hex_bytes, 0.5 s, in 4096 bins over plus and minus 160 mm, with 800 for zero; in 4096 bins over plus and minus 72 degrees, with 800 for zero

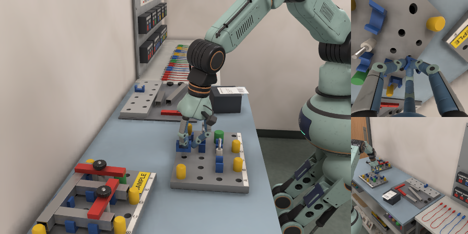R 33 446 818, -17 99 2, -98 -17 11, 5, tips 0 -17 146, 7 4 146, -6 4 146. Base. Camera 1370, 0 41 91, 100 0 0

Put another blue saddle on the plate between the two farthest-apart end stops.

7D17D488680F7F7826FFF800800800800800800800800800800800800
